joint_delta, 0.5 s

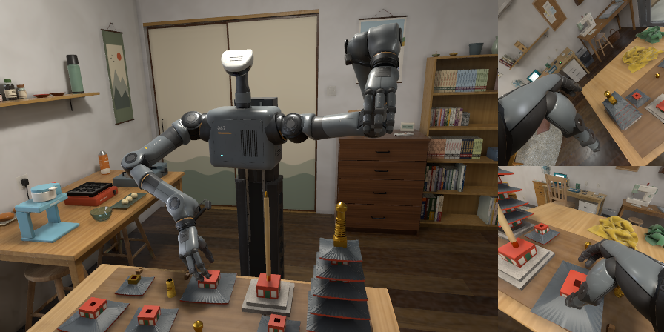R joints 49 47 -79 108 24 -38 91, 532 40 93, -11 46 -88, 98 22 -1, 74, tips 17 1 124, 28 92 125, 6 92 125, -13 40 67. L joints 29 92 16 95 89 -97 12, 497 504 545, 0 0 -100, -100 0 0, 96, tips 17 13 122, 29 -106 123, 6 -107 125, -18 -107 121. Torso joints 692. Base. Camera 1344 505 681, -90 -34 -28, -34 94 -4

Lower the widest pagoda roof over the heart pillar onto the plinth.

R467477503463462523505491t500505500i500497500m500498500r500500500
